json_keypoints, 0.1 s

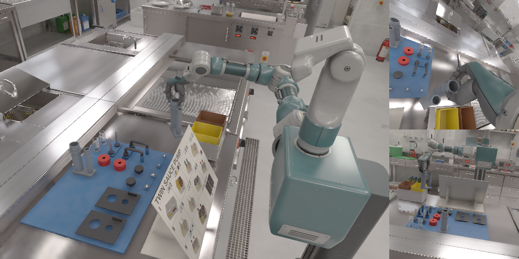R 508 -464 305, 0 0 -100, 91 -42 0, 30, tips 15 24 124, 24 69 125, 6 70 125, -10 43 56, -22 42 51. Base. Camera 215 557 892, 16 -81 -57, -97 -24 8
{"arm": {"points": [508.1, -464.0, 424.7, 485.5, -453.1, 304.7, 531.2, -474.2, 304.7], "thumb": [15.2, 24.1, 124.4], "index": [23.6, 69.2, 125.2], "middle": [6.3, 69.7, 125.4], "ring": [-10.3, 43.1, 56.1], "little": [-22.0, 41.6, 51.0]}, "base": [0.0, 0.0, 0.000]}

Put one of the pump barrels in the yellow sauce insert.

{"arm": {"points": [488.0, -479.6, 432.3, 470.9, -474.5, 312.3, 505.3, -483.7, 312.3], "thumb": [16.5, 45.5, 118.4], "index": [22.6, 61.3, 122.9], "middle": [6.0, 59.5, 122.2], "ring": [-10.8, 42.7, 55.8], "little": [-21.3, 40.9, 51.3]}}
